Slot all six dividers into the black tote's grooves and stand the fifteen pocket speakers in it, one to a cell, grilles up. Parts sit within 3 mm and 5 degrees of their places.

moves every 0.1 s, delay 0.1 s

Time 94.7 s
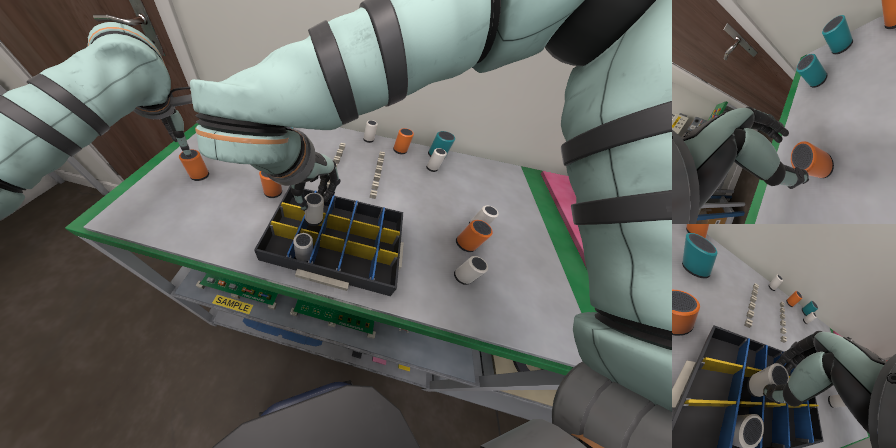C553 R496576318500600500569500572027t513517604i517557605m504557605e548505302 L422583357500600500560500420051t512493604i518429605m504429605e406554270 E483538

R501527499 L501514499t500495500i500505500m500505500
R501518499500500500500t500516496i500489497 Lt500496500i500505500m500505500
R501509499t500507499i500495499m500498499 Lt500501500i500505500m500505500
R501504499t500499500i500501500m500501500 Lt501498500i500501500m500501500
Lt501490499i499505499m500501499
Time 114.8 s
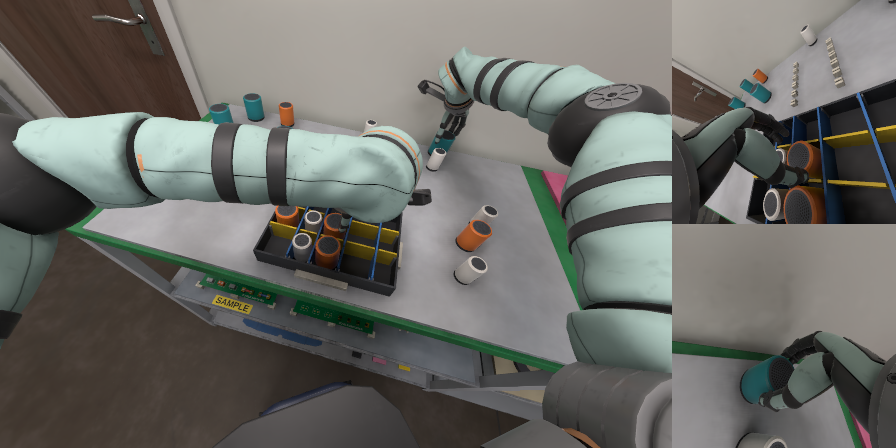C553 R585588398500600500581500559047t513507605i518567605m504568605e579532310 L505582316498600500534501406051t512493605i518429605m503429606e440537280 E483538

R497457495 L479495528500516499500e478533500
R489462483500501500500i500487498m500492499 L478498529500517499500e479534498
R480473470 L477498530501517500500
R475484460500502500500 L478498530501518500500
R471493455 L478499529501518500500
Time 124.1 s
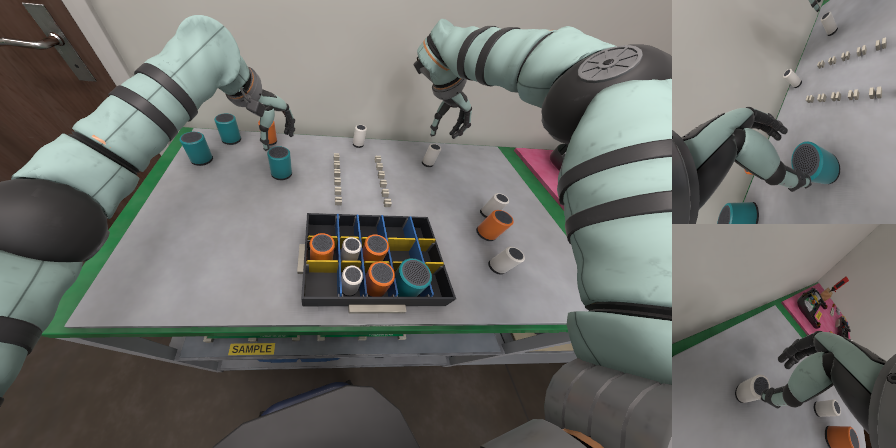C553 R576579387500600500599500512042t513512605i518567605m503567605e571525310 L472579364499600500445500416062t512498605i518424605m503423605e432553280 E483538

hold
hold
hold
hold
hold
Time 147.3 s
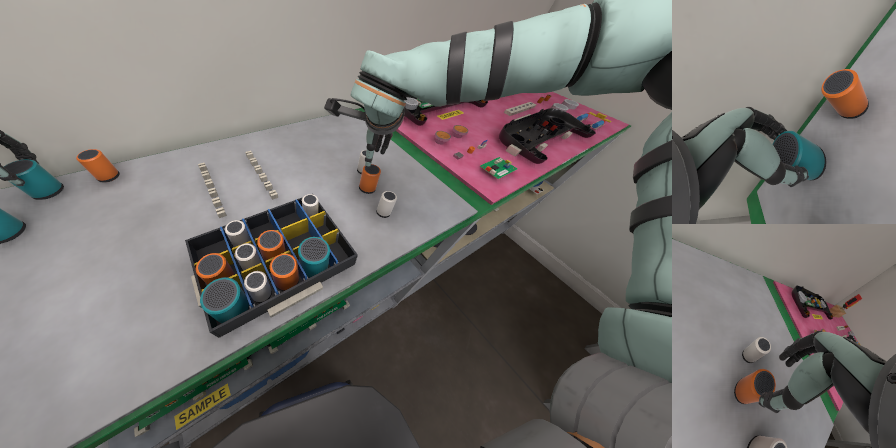C553 R527579357500600500547500588052t513507604i518571606m503572606e579511302 L350590337500600500537500407047t513491604i518432605m503431605e381545244 E483538

L502479498
L505468498
L510459498
L525464496
L540474493
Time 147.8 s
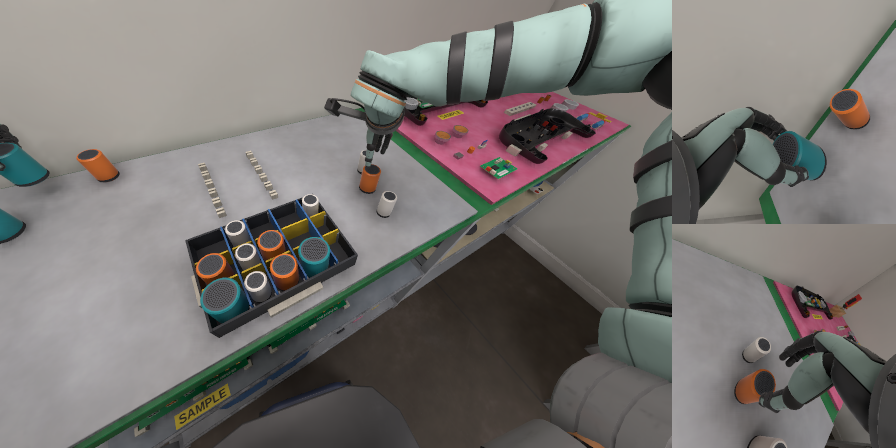C553 R527579357500600500547500588052t513507604i518571606m503572606e579511302 L352578337500600500537500407047t513491605i518432605m503431605e381540244 E483538

L549486492e496487488
L553494492e498489492
L554498492
L554499492
L554499492
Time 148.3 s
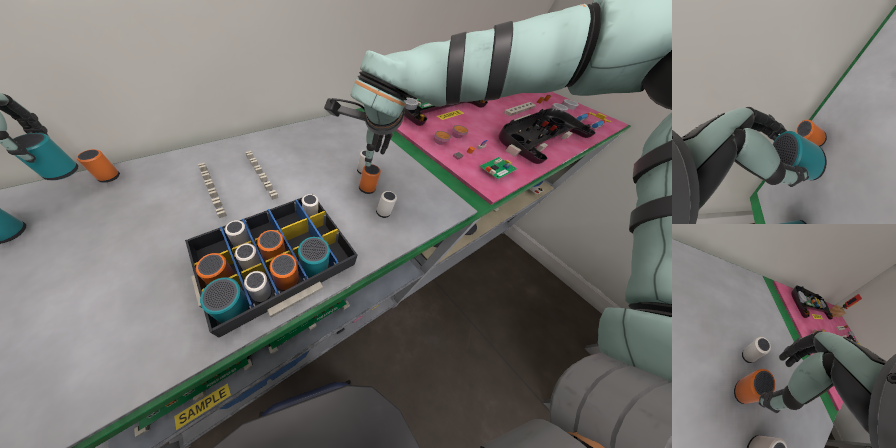C553 R527579357500600500547500588052t513507604i518571606m503572606e579511302 L377571334499600501537501407047t513491605i518432605m503431605e379533237 E483538

L554499492
L553498493t500480497
L553498493
L553498492
L553498492e513491518
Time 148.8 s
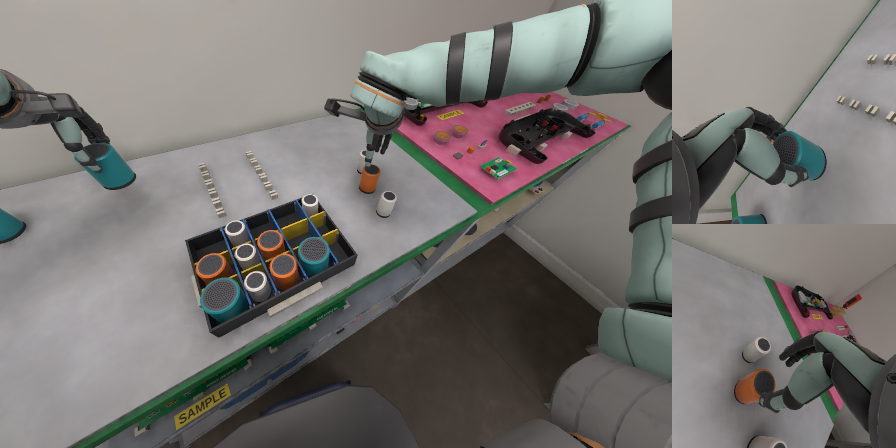C553 R527579357500600500547500588052t513507604i518571606m503572606e579511302 L405571330500600501537501407047t513491604i518432605m503431605e381530240 E483538

L553498492
L553498492
L552498492
L552498492
L552498492
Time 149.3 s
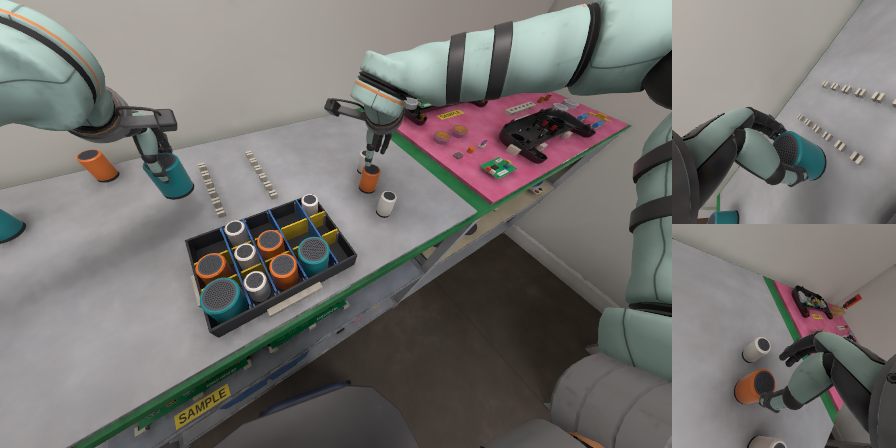C553 R527579357500600500547500588052t513507604i518571606m503572606e579511302 L434571327500600501537501407047t513491604i518432605m503431605e389525251 E483538

L552498492
L552498492
L552498492
L552498492
L550497492
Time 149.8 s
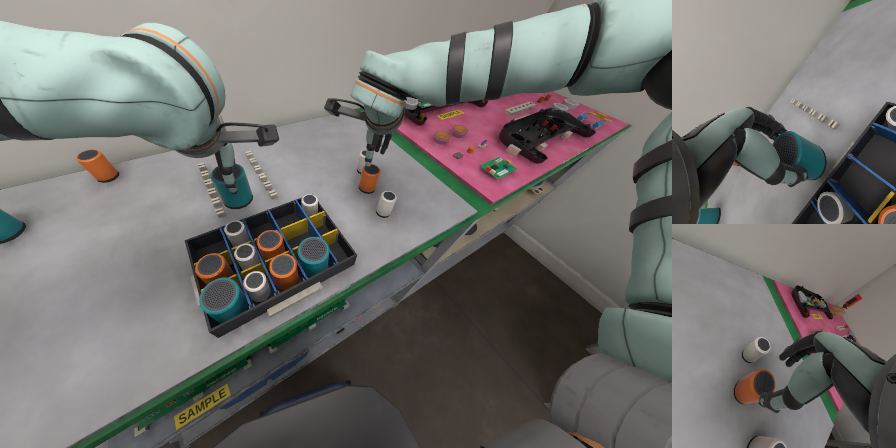C553 R527579357500600500547500588052t513507604i518571606m503572606e579511302 L463571323499600501537501407047t513491604i518432605m503431605e406519264 E483538

L542497493
L532498494
L517498496
hold
hold
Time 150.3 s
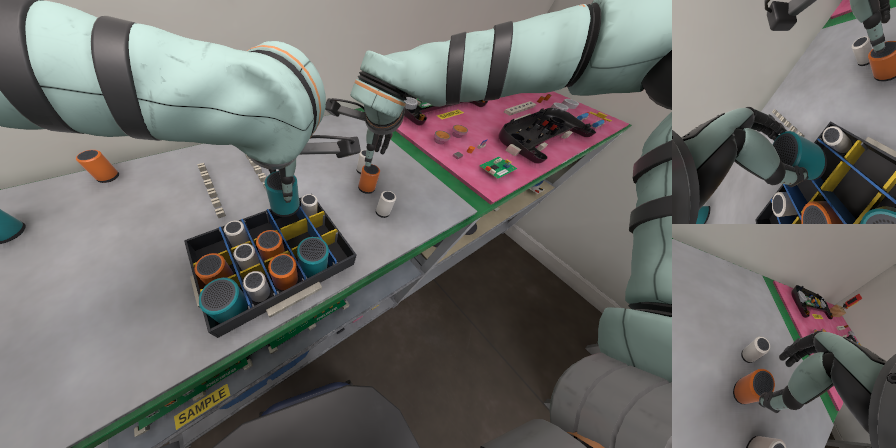C553 R527579357500600500547500588052t513507604i518571606m503572606e578511302 L482571321500600501537501407047t513491604i518432605m503431605e422515270 E483538

hold
hold
hold
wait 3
L498498498
L497498498
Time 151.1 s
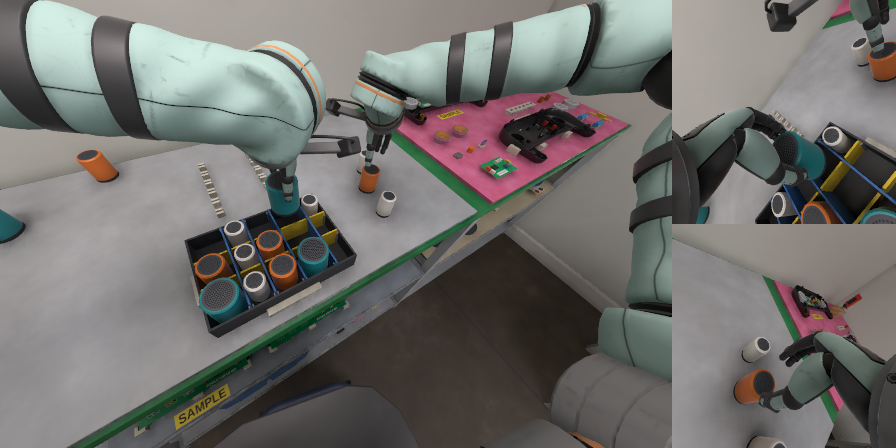C553 R527579357500600500547500588052t513507604i518571606m503572606e579511302 L483571321500600501537501407047t513491604i518432605m503431605e422515270 E483538

hold
hold
R500509498 L501501502499500501500t499480497i500513499
R500519498t500504500i500498500m500497500 L502505505
R500523499t500506500i500496500m500495500 L502512503499500501500
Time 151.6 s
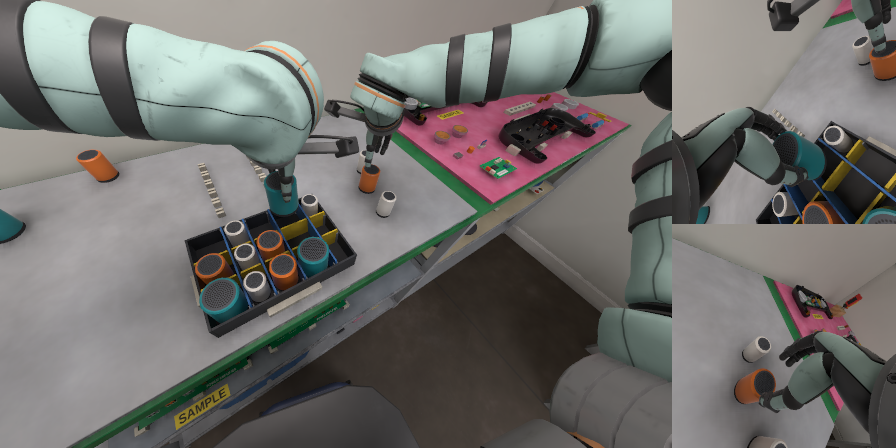C553 R527581357500600500547500588052t513507604i518571606m503572606e579512303 L482572321499600500537500407047t512491604i518432605m503431605e422516270 E483538

R500521498t500506500m500495500 L501518500
R500511498t500505500i500496500m500495500 L500524499
Rt500499500i500495500m500494500 L499527498
Ri500495500m500494500 L499522497t502480497
Ri500494500m500500499 L499515498t502485499i499510499m501506499
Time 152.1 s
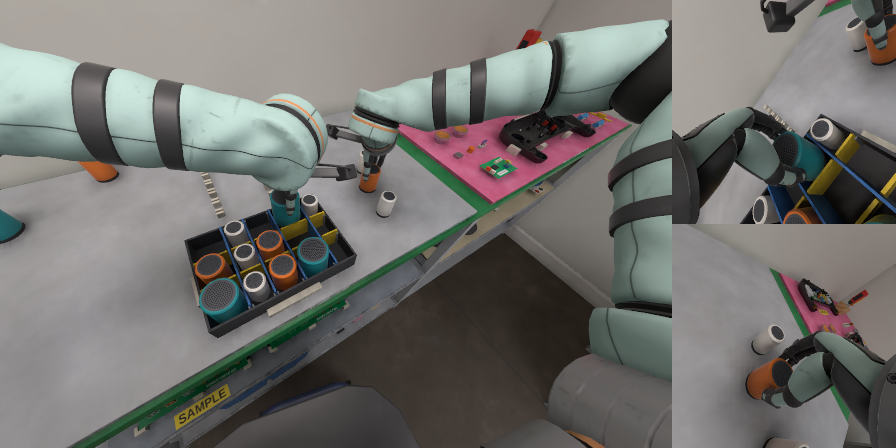C553 R527590357500600500547500588041t513512604i518566606m503565606e578515305 L483583322498600499537500407047t511491604i518432606m503431605e424522273 E483538

Ri500494499 L500508499t500495500i500503500m500502500
Rt500501500i500499499m500499499 L500503499t499500500i500499500m500499500
Rt500509500i500496499m500495500 Lt499501500m500498500
Rt501516498i500492498m500493499 Lt500501500i500498500m500498500
Rt502521496i500487497m500493498 Lt500502500i500497500m500497500
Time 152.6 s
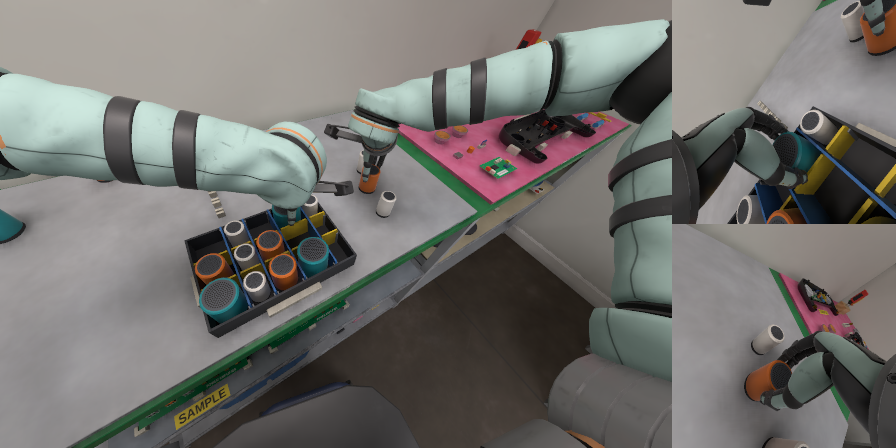C553 R527590357500600500547500588040t513510604i518562605m503563605e578515305 L483589322498600499537500407051t511493605i518430606m503429606e424525275 E483538

R499497499 L499497499t500505500i500494500m500495500
R499489499t501520496i499487497m501492498 L499489498t501505500i500494500m500495500
R500480498 L497480498i499496500
R500468498 L485475497500502500500t502501500
R497459496 L471477495500503500500t501500500
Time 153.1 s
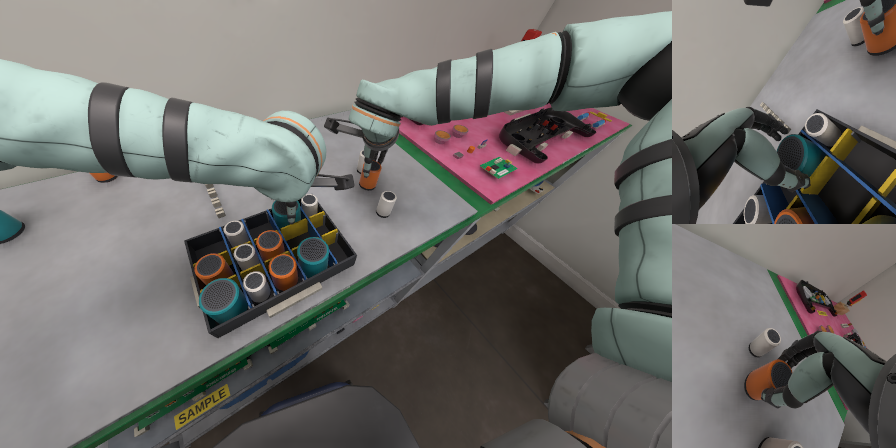C553 R527586356500600500547500588037t513512604i518562605m503562605e578514303 L482585322498600499537500407062t511498605i518424606m503424606e423522273 E483538

R487460485499499500500 L457485495500505499500
R478468474 L448494495500506499500m501500500
R471482467500498500500 L446499494500506500500
R468493462 L446500494500506500500
R468497460500498500500 L447499494500505500500
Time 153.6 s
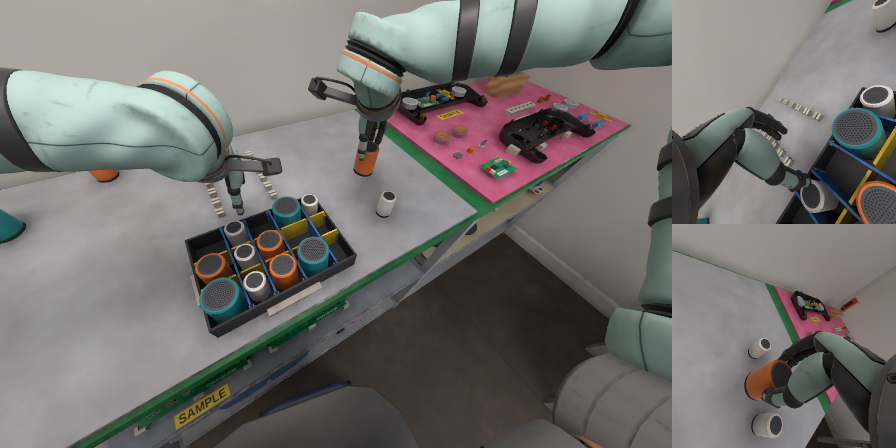C553 R519570347499600500545501589037t513512604i518561605m504562605e576505299 L459579320499600500528500404062t512498605i518424606m504423606e401523261 E483538

R468498460500498500500 L447499494500505500500
R468498460500498500500 L447499494500506500500
R467499460499498500500 L447499494500506501500
R467499460499498500500 L447498495500506501500
R469498461499498500500 L447498495500506500500
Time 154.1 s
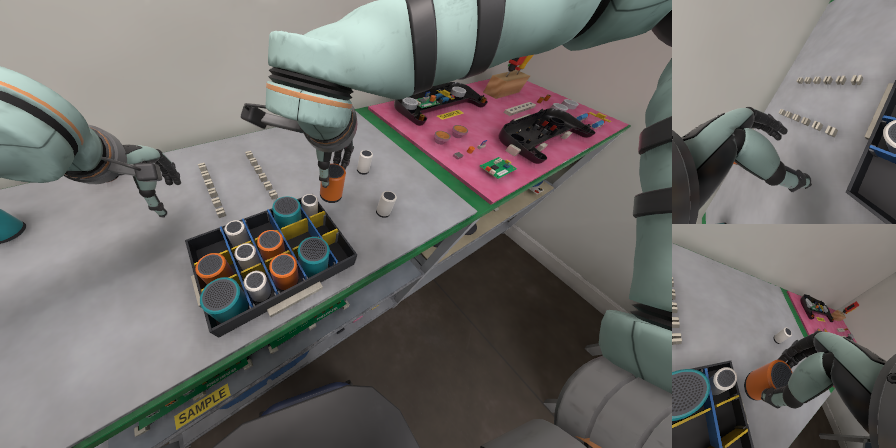C553 R501569326500600500542500591037t513512604i518561605m504562605e562500299 L430579317499600500517500401062t512498605i518424606m504423606e381529240 E483538

R474498467500498500500 L447499494500506500500
R481498475500498500500 L448499494500506500500
R491498486 L448499495500506501500
L448498495500506501500
R501499500 L449498495500506501500
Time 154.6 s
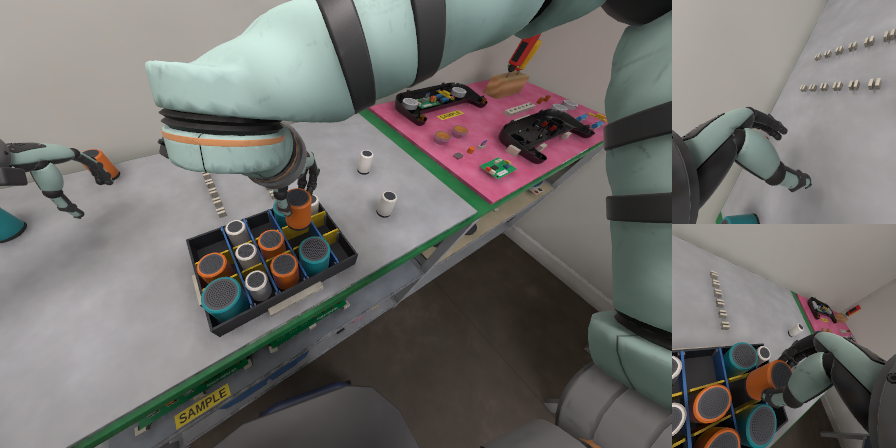C552 R489569311501600500539500592037t513512604i518561605m504562605e549497297 L401579314500600500505500400062t512498605i518424606m504423606e374532222 E483538

L449498495500506500500
L447499494500506500500
L447499494500506501500
L448498494500506501500
L450498495500506501500
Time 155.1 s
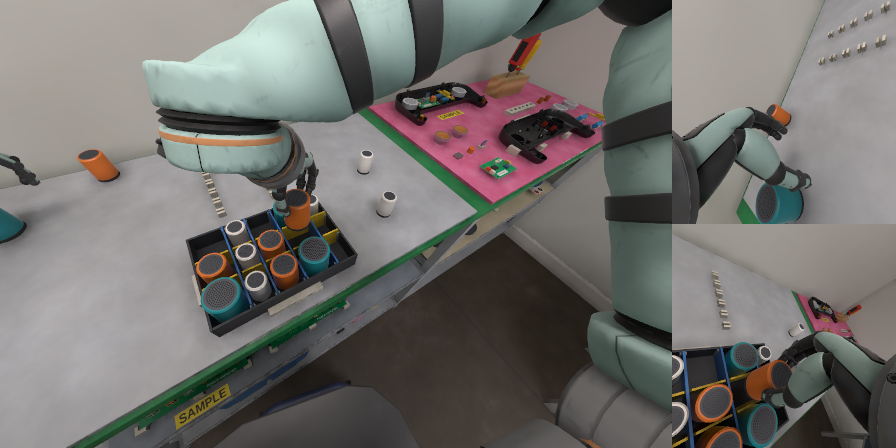C552 R489569311500600500539500592037t513512604i518561605m504562605e549498297 L371579311501600499494499400062t512498605i518424606m504423606e372534215 E483538

L458498496500505501500e500506513
L469498497500503501500e501504514
L484498497500502501500
L496499498
hold
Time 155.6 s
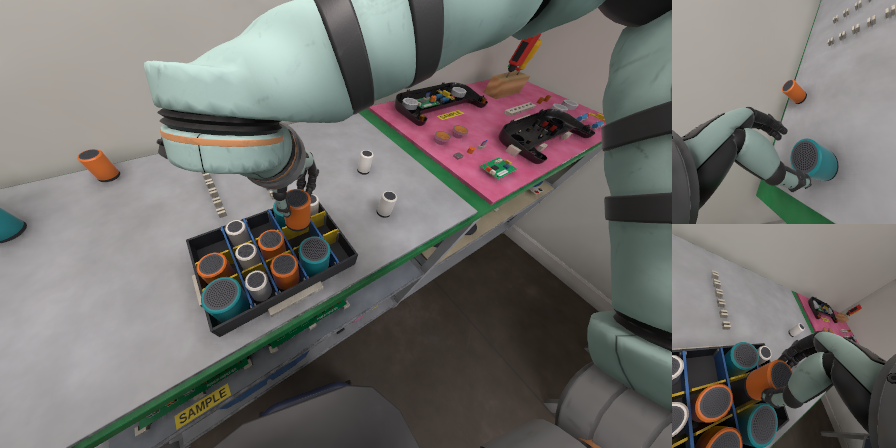C553 R489569310500600500539500592037t513512604i518561605m504562605e549498297 L351579309501600499486499401062t512498605i518424606m504423606e373537219 E483538

hold
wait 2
L502498500
R502498500 L504497500
L504497500
hold
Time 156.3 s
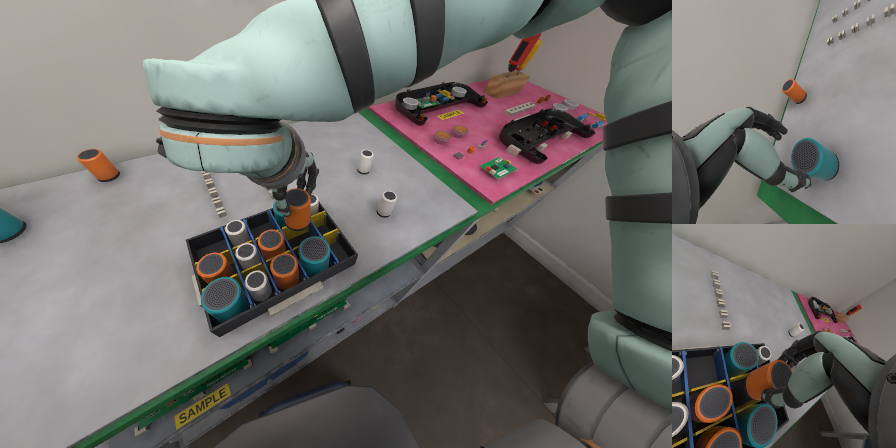C553 R489569311500600500539500592037t513512604i518561605m504562605e549498297 L351579309500600499486499401062t512498605i518424606m504423606e373537219 E483538

hold
R502502499499500500500 L502509499
R503506500498500499500 L503520500t500498500i500501500m500503500
R503516500498500499500 L503523500t500496500i500503500m500505500
R502526500 L502520499501500501500
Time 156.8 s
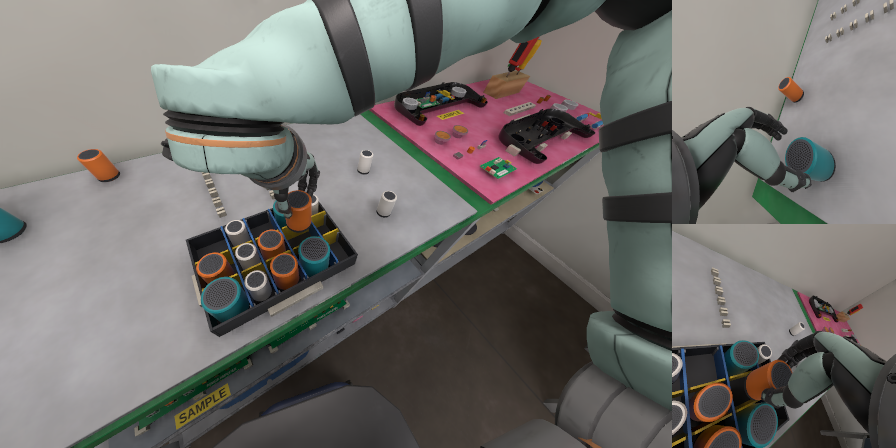C552 R490571311501600498539501592037t513512604i518561605m504562605e549498297 L351584310500600499486499401061t512498605i518424606m504424606e372538219 E483538

R501531499 L502511499t500496500i500503500m500505500
R501530499 Lt500501500i500503500m500505500
R502523498 Lt500501500i500503500m500505500
R502514499t501515498i500491499m500493498 Li500503500m500506500
R501507499t500505500i500497500m500498500 Li500504500m500500499
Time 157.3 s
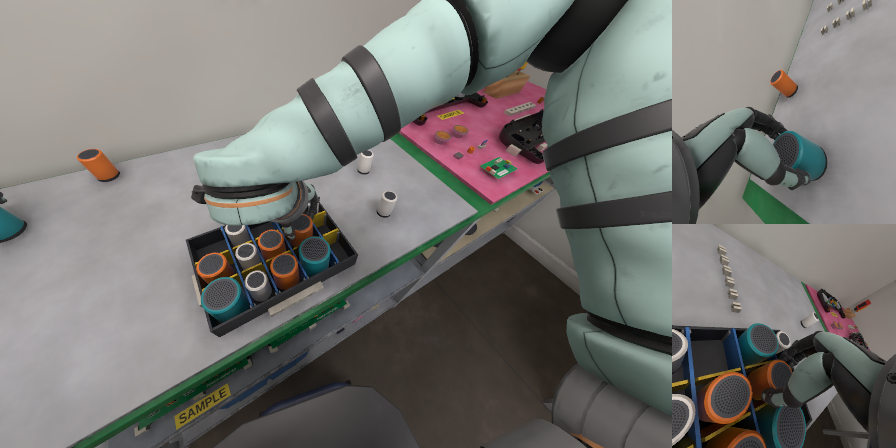C553 R490586311502600497539502592037t513512604i518561605m504562605e545507302 L352590310500600500486500401053t512495605i517428606m504431606e372540218 E483538

R501503499t500499500i500501500m500501500
Rt500499500 Li500504500
Rt500499500i500502500m500502500 Li500505500
Rt500498500i500502500m500503500 Lt500499500i500500499
R501497500t500495500i500507500m500507500 L501496499t501491500i500504499m500502500
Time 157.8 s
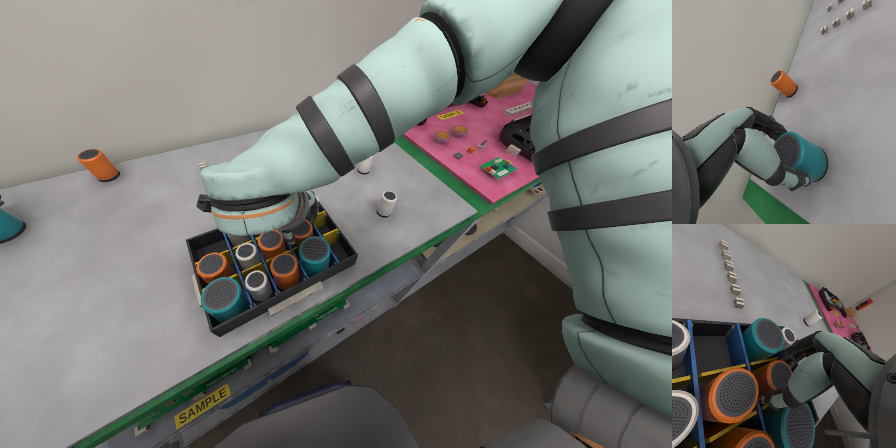C552 R490589311501600497539502592042t513510605i518564605m503564605e544508303 L352590310500600500486500401052t512497605i517433606m504431605e372540218 E483538

R501489499i500507500m500507500 L501489499t501483500i500508499m500505500
R503480500500501500500t500503500i500501500m500501500 L502480499t501480498i500512498m500506499
R513476505500506500500m500498500 L507468499i500513498m500506499
R525477511501511501500t500506500m500497500 L514459498500501500500t501481498i499515498m500508499
R534485517501515501500 L527462497
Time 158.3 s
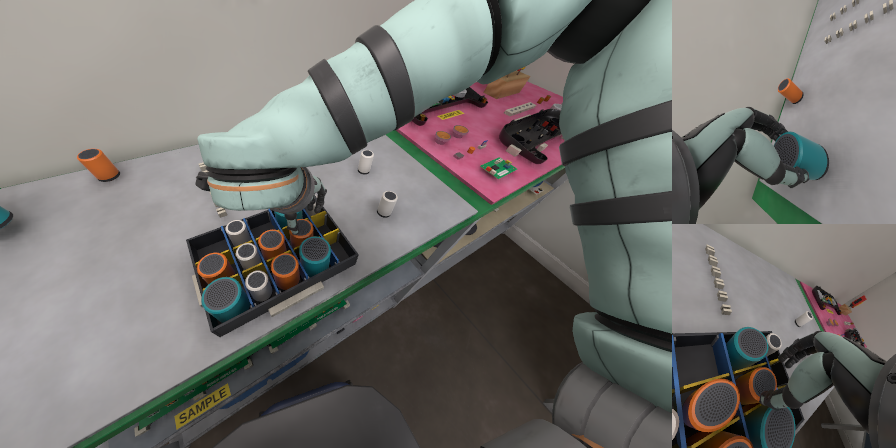C552 R494581313501600497545502589045t513510605i518567605m503568605e548504301 L354580310500600500486500401047t513493605i518433605m504432605e373538218 E483538

R540494521501518500500 L540471496500501500500i499514498
R541499521501519499500 L549484496
R541500521501520499500 L552493495500502499500e501492494
R541500521501520500500 L553497494e501494496
R541499521501519500500 L554498494e501496500
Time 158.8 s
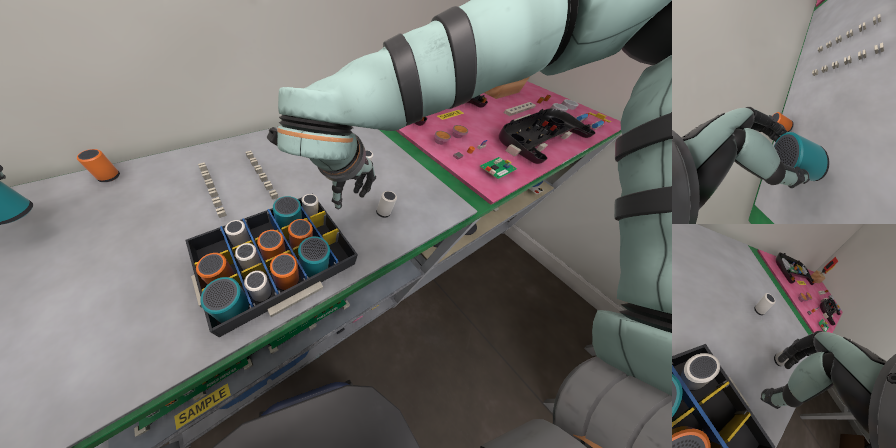C552 R514579324500600498573501569042t513512605i518567605m503567605e563503301 L376570308499600500483500401047t513493605i517434605m504433605e373532212 E483538

R541499521501519500500 L554498494500502500500e501497503
R540499520501519500500 L554498494e502496508
R535499518501516500500 L554498494499502499500
R527499514501513499500 L553498495
R515499507501507499500 L553498495500502499500
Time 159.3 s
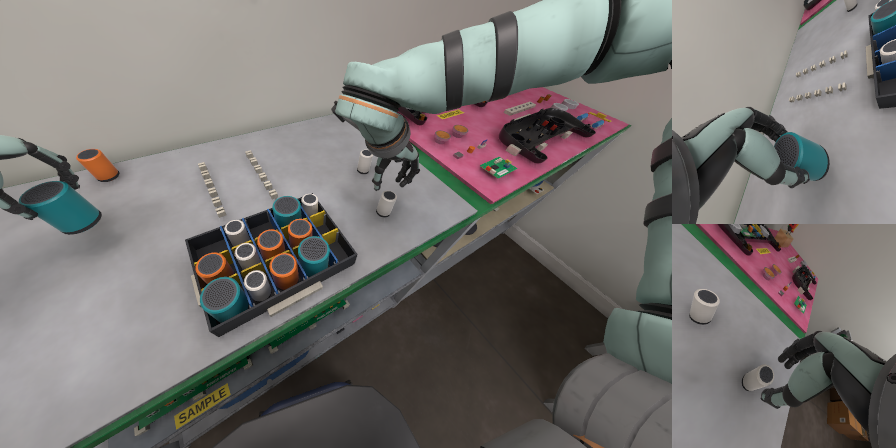C553 R534579336499600500591501541042t513512605i518567605m503567605e576505300 L405570305499600500481499402047t513493605i517434605m504433605e373529213 E483538

R505499501 L553498494
R501498499500500500500 L553498494
L552498494500501500500
L552498494500502500500
L551498494500502499500
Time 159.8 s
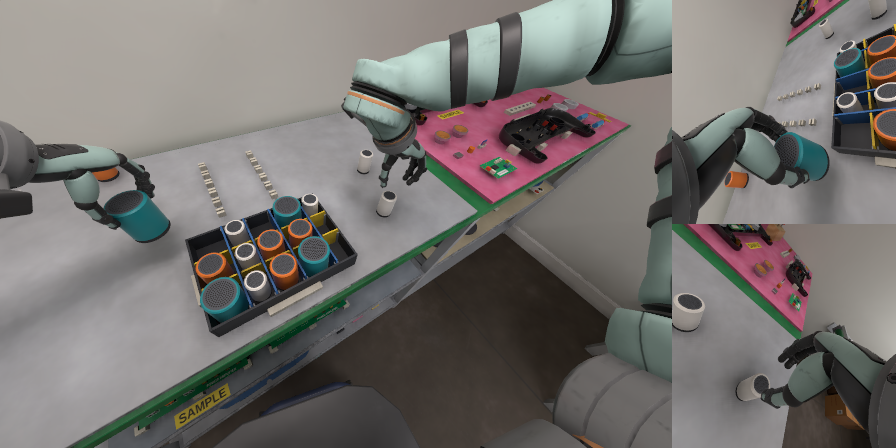C553 R536579337499600500593501537042t513512605i518567605m503567605e577506300 L433570303499600500479500402047t513493605i517434605m504433605e376528225 E483538

L544498495
L533498496
L518498497500501500500
hold
hold
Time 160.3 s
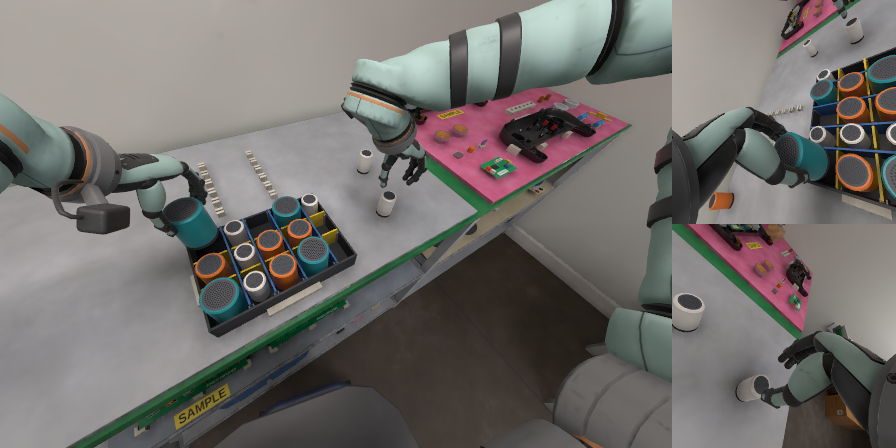C553 R536579337499600500593501537042t513512605i518567605m503567605e577506300 L451570301499600500477500403047t513493605i517434605m504433605e382526239 E483538

Lt500480498m500507498
hold
L501498499
hold
hold
hold
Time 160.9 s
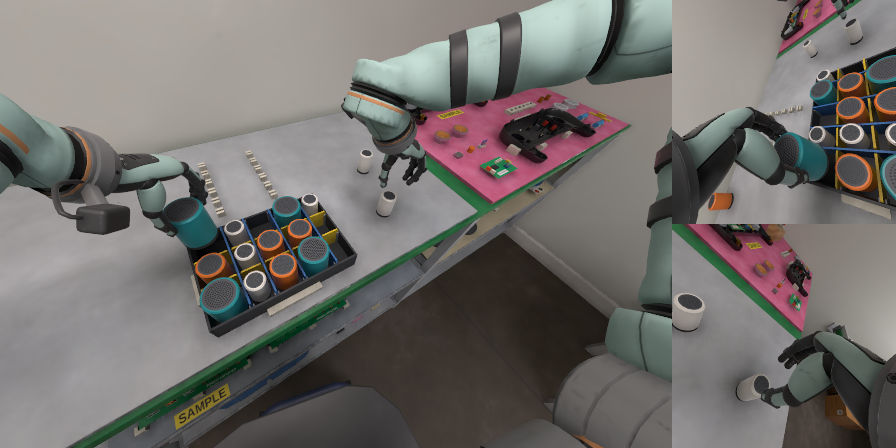C553 R536579337499600500593501537042t513512605i518567605m503567605e577506300 L451570301499600500477500403047t512493605i517434605m503433605e382526239 E483538

hold
hold
R500499498 L500498498
hold
R500498499 L500498499
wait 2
R500510498 L500501501501500502500
R500521498t500502500i500497500m500497500 L500505502501500504500
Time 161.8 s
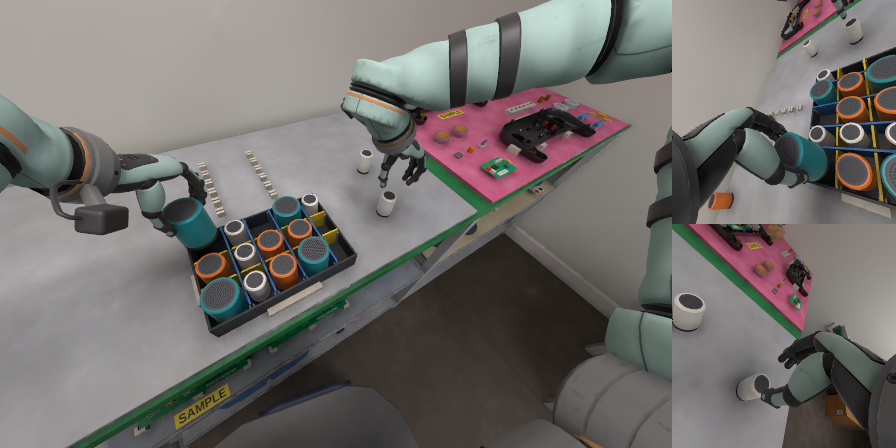C553 R536580337499600500593501537042t513512605i518567605m503567605e577506300 L450570301499600500477500403047t512493605i517434605m503433605e382526239 E483538

R500524499500500499500t500504500i500495500m500495500 L501514502
R500521499t500504500i500495500m500495500 L501521500
R499512499t500504500i500495500m500495500 L500527499
Rt500504500i500495500m500495500 L500528498e499514505
Rt500505500i500495500m500495500 L501522498
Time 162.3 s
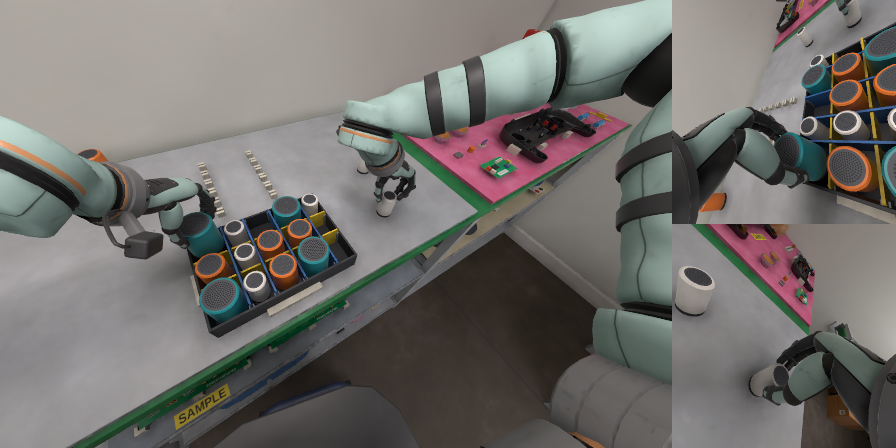C553 R536590336500600500593500537032t513516605i518561605m503561605e575511304 L450582302496600501477500403047t512493605i517434605m503433605e382530242 E483538

Rt499500500i500495500m500495500 L501515498t501485499i500510499m501505499
R501499499t500504499i500497499m500499499 L500509498t500495500i500503500m500502500
Rt500512497i499494498m500497498 L500502499t500501500i500499500m500499500
Rt502521495i499491497m500496498 Lt500501500i500499500
Rt502520495i499489497m500494498 L500499500t500501500i500498500m500498500
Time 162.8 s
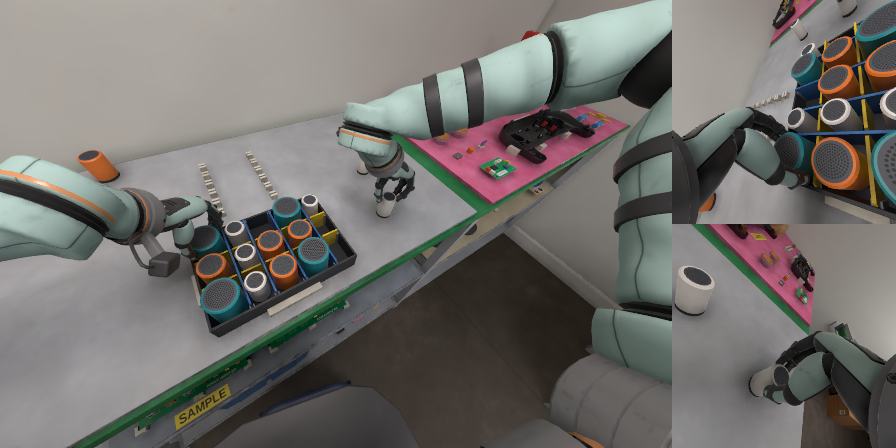C552 R536591337500600500593500537028t513518604i518558605m503559605e574512304 L450589302496600501477500403050t512495605i518433606m503433605e381535243 E483538

Rt502519495i500488497m500493498 Lt500502500i500498500m500497500
R500496499 L500497499t500505500i500493500m500493500
R501489499 L501489499t500506500i500492500m500492500
R501481498501501500500t501519495m501493498 L499480500t501498500i500498500m500499500
R499469496501502500500 L489475506501498500500t501497500
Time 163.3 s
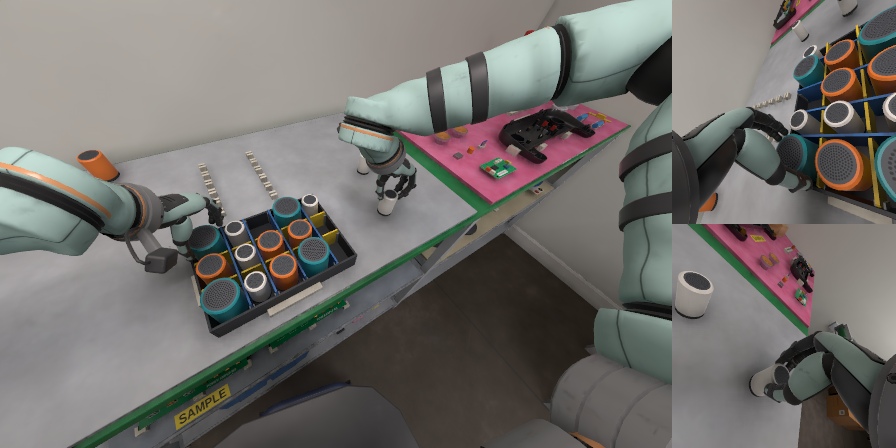C553 R536588337500600500593500537026t513519604i518557605m503559605e575511303 L450586302496600501477500403063t512501605i518426606m503425605e382534243 E483538

R496460494500503500500 L478476513500496500500
R489461487500509500500 L467485520500495500500t500497500
R482470480500514500500 L459494525500494499500t500496500
R478483476499517500500 L456499527500493499500
R477493475499518500500 L456499527501492500500t500499500i500501500m500501500
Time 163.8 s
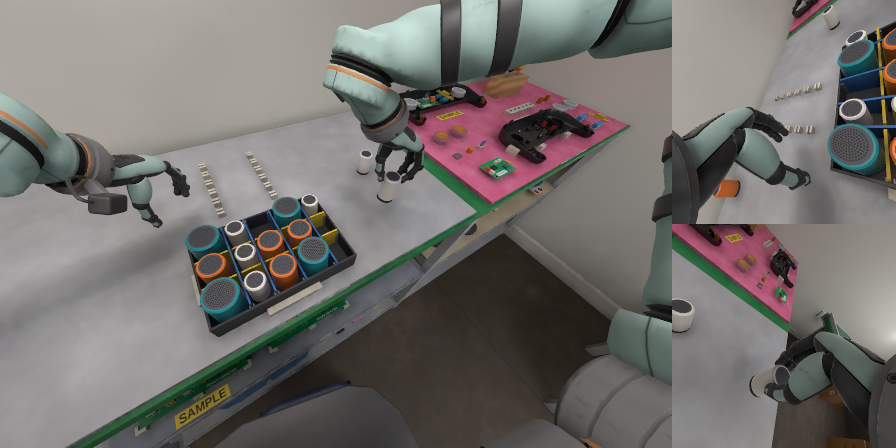C552 R530571330500600501598500522026t513519604i519556605m503559605e572502298 L434579313497600500485500401054t513495605i518428606m503428605e379531237 E483538

R478498475500518500500 L457498527501492500500t500493500i500506500m500503500
R478499474500518500500 L457498526500493500500t500499500i500500499m500501500
R478499474500518500500 L458498526500493500500t500493500i500504500m500502500
R478499474499518500500 L458499527501493500500t500502500i500497500m500499500
R478500474499519500500e484514510 L457499527501493500500
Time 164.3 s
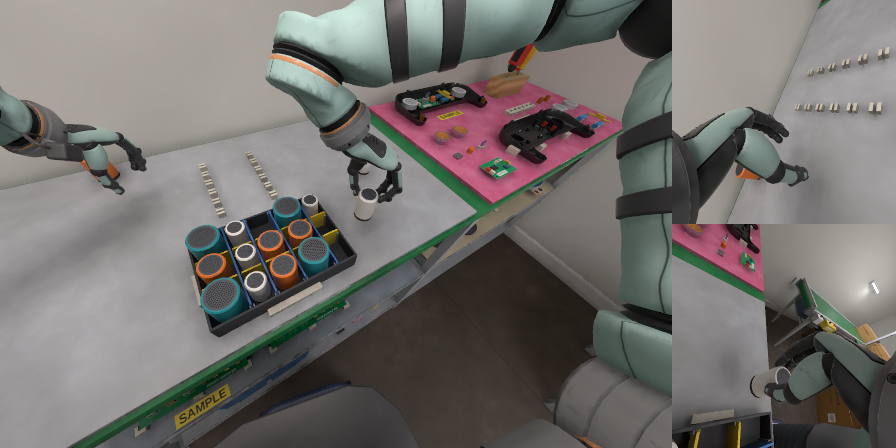C552 R518570316500600501599500488023t513520604i518554605m503559605e561502300 L410579328499600499499499400047t513490605i518431605m504430605e378534237 E483538

R479500475500518500500t501518495m500489497 L457498527501492500500
R483500479500515501500 L458499527501492500500m500499500e509505519
R487499483499512501500 L458498527501493501500
R493499489499507500500 L458497527500493501500
L460499527500493500500
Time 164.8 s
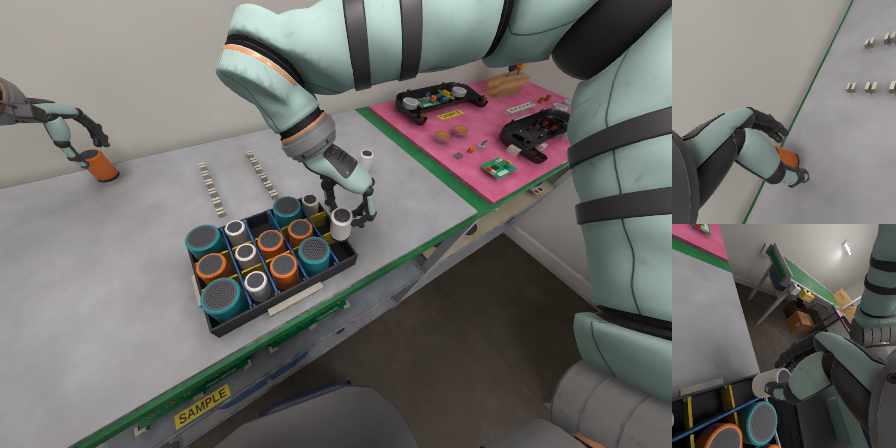C553 R508570305501600500592500461022t514521604i518553604m503559606e555507304 L386578343500600499512499401052t513493605i518428605m503429605e382537244 E483538

L466501523501494500500
R502499500500500501500 L475502517501495501500
L488501508
L499499501
hold
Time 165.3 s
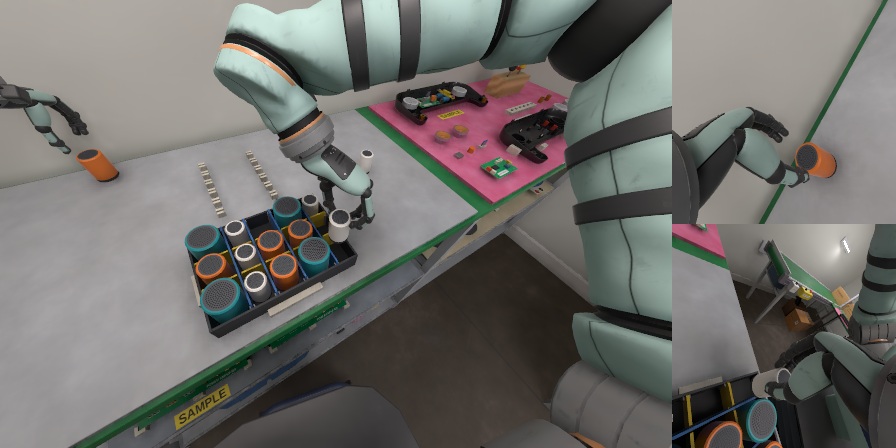C553 R508570305500600500592500460022t514521604i518553604m502559606e554508304 L371580351501600499520499402052t513493605i518428605m503429605e391541257 E483538

hold
R501499499t500518495i499493498m501488496 L502498499
hold
L502498499
hold
hold
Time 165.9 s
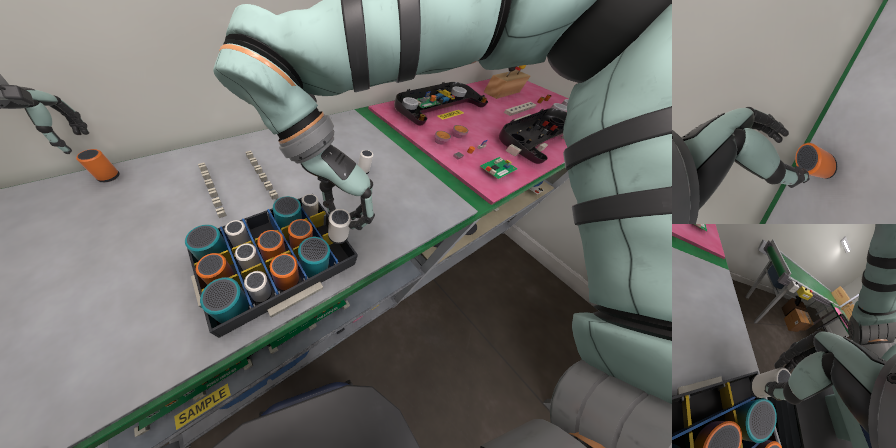C553 R508570305500600500592500460022t513521604i518553604m502559606e554508304 L371580352500600499521499402052t513493605i518428605m503429605e391541257 E483538

hold
L502498498
R502499499 L503498498
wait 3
R504502504495500502500 L504508497
R506507508491500504500 L506518496501500500500t500499500i500502500m500503500
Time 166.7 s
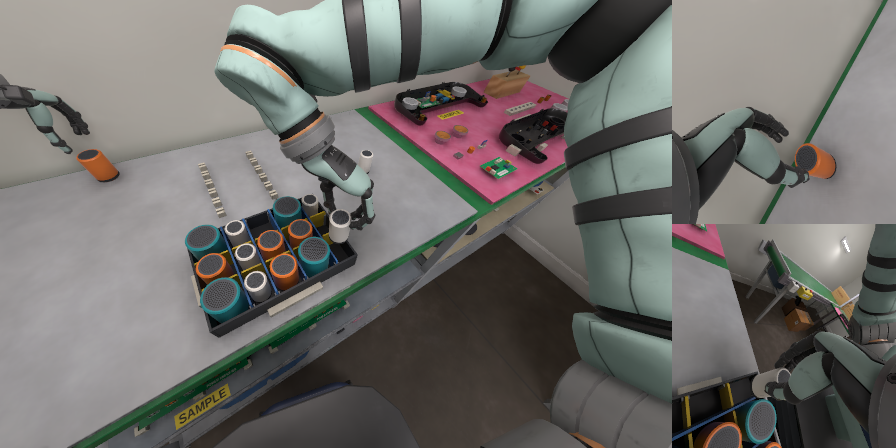C553 R508570305500600500592500460022t513521604i518553604m502559606e555508304 L372580352500600499521499402052t513493605i518428605m503429605e391541257 E483538

R505516506494500504500 L504522497t500496500i500505500m500505500
R502524501 L502519499m500505500
R501529499 L502511499i500505500m500505500
R501530498 L501502498t500497500i500505500m500505500
R501523498 Lt500496500i500505500m500505500
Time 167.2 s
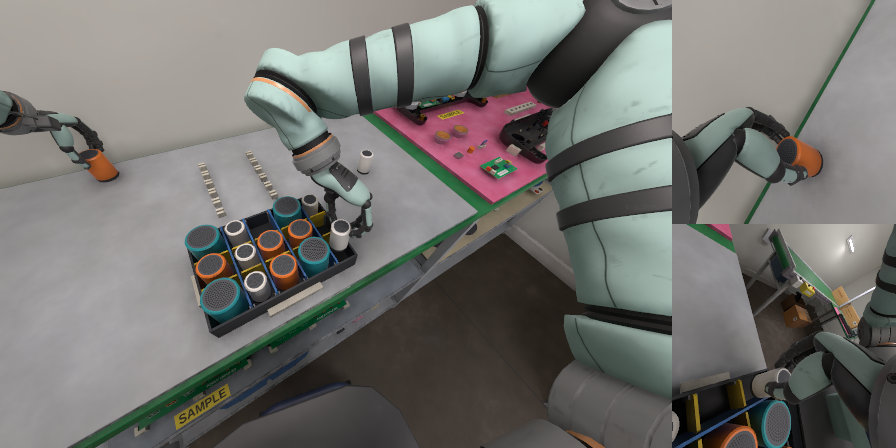C553 R509581307496600491592500460022t513521604i518553604m502559606e557516308 L373590351500600500521500402043t513489605i518433605m504434605e389546255 E483538

R502515499500500500500t499514497i499495499m501491497 Li500505500m500500499
R502508499t500505499i500498500m501497499 Lt500500499i500501500m500501500
R501502499t500499500i500501500m500501500 Lt500493499i500504499m500503499
Ri500501500m500501500 Lt501486498i500509498m500506499
R501499499t500499500i500502500m500502500
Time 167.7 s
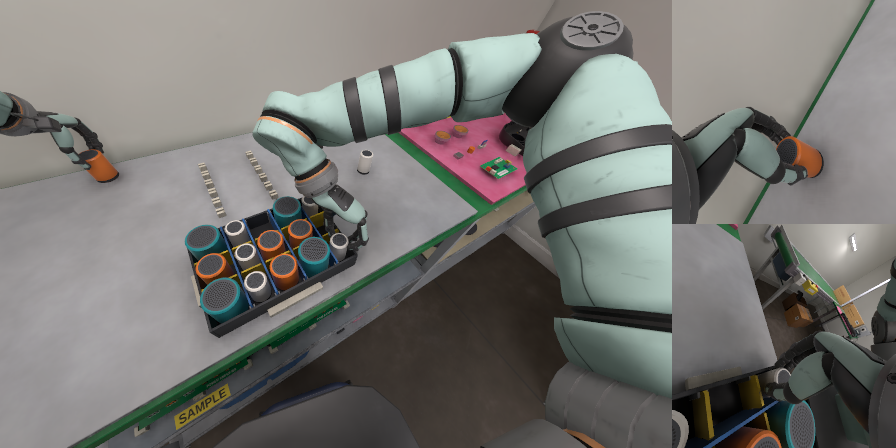C553 R509589307496600491592500460025t513519605i518554605m503560606e556521311 L373590351500600500521500402040t513489605i518437606m503436605e388546255 E483538

Rt500498500i500503500m500502500 Lt501485498i499509499m500506499
R501497499t500495500i500508500m500505500 L501496498
R501489499t500493500i500510500m500506499 L501489498
R502480501t500495500 L502479498t500486498i500509498
R505476511501498500500i500505500m501502499 L506467497500501500500
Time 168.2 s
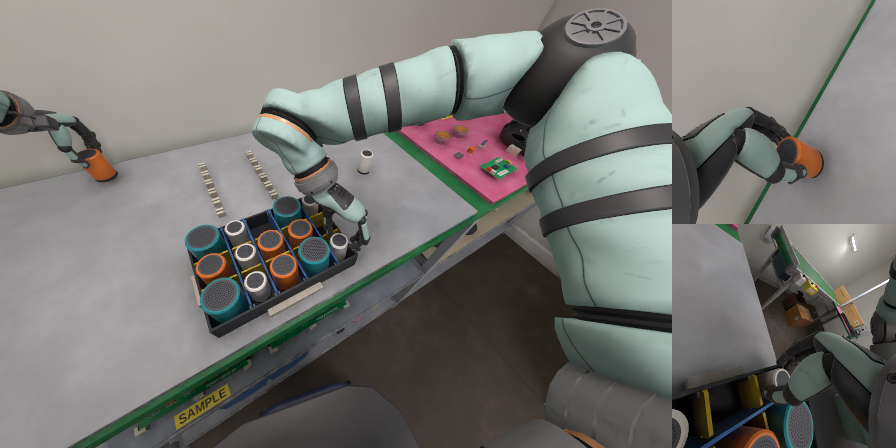C553 R509587307496600491592500460036t513515605i518561605m503565606e556520310 L373588351500600500521500402038t513488605i517438606m503437605e389545255 E483538

R508477523501495500500 L513457495t500485498
R511485535501493500500 L526460489500502500500t501482497i499510498m501506499e497479493
R514494544502491499500 L539470484500503501500t501480496i499511497m501507498e493480487
R515499547503490499500 L548483481500504500500i499512497e492486485
R515499548503490500500 L552492480499504499500t501480496
